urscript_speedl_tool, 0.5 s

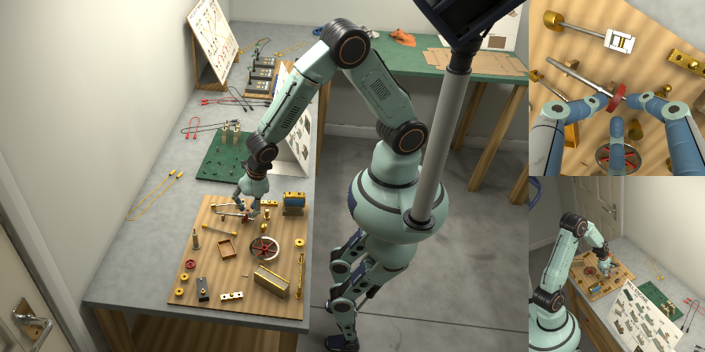R -23 924 927, -14 99 2, 98 14 -13, 26, tips 0 -21 147, 18 11 146, -18 11 146. Base. Camera 1853, 2 65 76, 100 -3 0

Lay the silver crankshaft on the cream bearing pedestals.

speedl(in_tool([0.000, 0.004, 0.030, 0.00, 0.00, 0.00]), a=5)
rq_move(208)
set_thumb([0.000, 0.000, 0.000])
set_index([0.000, 0.000, 0.000])
set_middle([0.000, 0.000, 0.000])
set_base([0.000, 0.000, 0.000])
